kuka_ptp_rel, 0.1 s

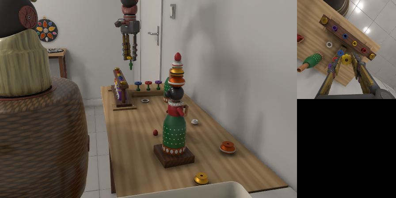R joints -57 34 23 68 0 54 18, 418 592 213, 1 0 -100, -63 77 0, 36. Torso joints 257. Camera 238 -721 450, 19 92 -34, 98 -20 1

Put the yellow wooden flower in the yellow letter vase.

PTP_REL {A1 -1.36, A2 -1.05, A3 0.46, A4 1.18, A5 -0.01, A6 -0.44, A7 -0.18}
GRIP(27.1)
